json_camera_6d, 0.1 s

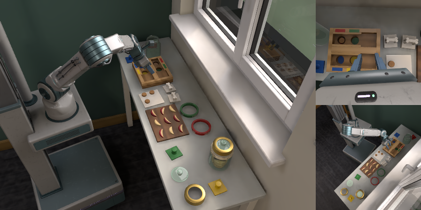R -41 -194 1578, 43 48 77, 43 64 -64, 38. Base. Camera 1079, -1 -70 -71
{"arm": {"position": [-0.041, -0.194, 1.578], "rotation": [0.793, -0.605, -0.071, 0.430, 0.638, -0.639], "gripper": 0.038}, "base": [0.000, 0.000, 0.000]}

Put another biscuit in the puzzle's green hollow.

{"arm": {"position": [-0.050, -0.155, 1.541], "rotation": [0.783, -0.620, -0.047, 0.461, 0.629, -0.626], "gripper": 0.038}, "base": [0.000, 0.000, 0.000]}
